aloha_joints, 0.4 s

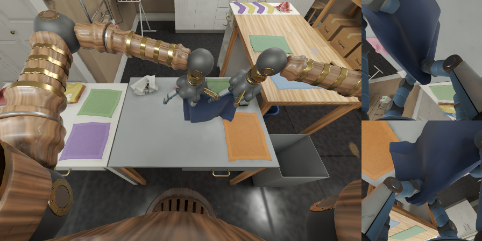R joints 61 86 -94 130 68 -77 52, 614 -206 1110, 32 11 -94, 88 32 34, 3, tips 0 -8 177, 116 0 177, 1 15 178, -116 0 177. L joints 25 93 -98 122 71 -91 118, 588 11 1111, 32 11 -94, -89 -32 -34, 3, tips 0 8 175, 124 0 174, 2 -15 175, -115 0 177. Torso joints 442. Base. Head 5 58. Camera 106 5 1671, 52 5 -85, 9 -100 0
[0.432, 1.630, -1.707, 2.135, 1.234, -1.581, 2.065, 0.01, 0.000, 0.008, 0.175, 0.124, 0.000, 0.174, 0.002, -0.015, 0.175, -0.115, 0.000, 0.177, 1.058, 1.496, -1.637, 2.273, 1.190, -1.352, 0.906, 0.01, 0.000, -0.008, 0.177, 0.116, 0.000, 0.177, 0.001, 0.015, 0.178, -0.116, 0.000, 0.177, 0.442, 0.000, 0.000, 0.000, 0.087, 1.013]

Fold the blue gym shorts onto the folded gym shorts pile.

[0.432, 1.631, -1.707, 2.137, 1.233, -1.582, 2.067, 0.00, 0.000, -0.016, 0.157, 0.129, 0.000, 0.171, 0.000, 0.020, 0.147, -0.115, 0.000, 0.177, 1.060, 1.496, -1.636, 2.274, 1.190, -1.352, 0.906, 0.00, 0.000, 0.020, 0.155, 0.116, 0.000, 0.177, 0.000, -0.028, 0.144, -0.116, 0.000, 0.177, 0.442, 0.010, -0.103, 0.037, 0.085, 1.013]
